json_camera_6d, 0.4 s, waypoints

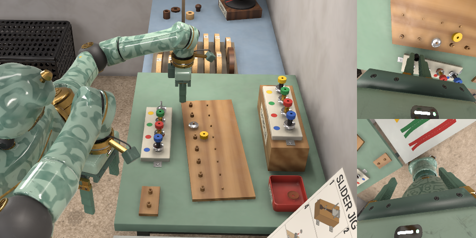R -161 147 1095, -1 79 61, -32 57 -75, 110. L 13 -71 1616, 0 79 61, 0 61 -79, 13. Base. Camera 1014, 1 -79 -61
{"right": {"position": [-0.161, 0.147, 1.095], "rotation": [0.947, 0.201, -0.250, -0.321, 0.574, -0.753], "gripper": 0.110}, "left": {"position": [0.013, -0.071, 1.616], "rotation": [1.000, 0.002, 0.001, 0.000, 0.610, -0.792], "gripper": 0.013}, "base": [0.000, 0.000, 0.000]}

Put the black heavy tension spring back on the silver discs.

{"right": {"position": [-0.161, 0.147, 1.095], "rotation": [0.947, 0.200, -0.251, -0.321, 0.575, -0.753], "gripper": 0.110}, "left": {"position": [-0.051, -0.082, 1.615], "rotation": [1.000, 0.007, 0.006, 0.000, 0.609, -0.793], "gripper": 0.008}, "base": [0.000, 0.000, 0.000]}
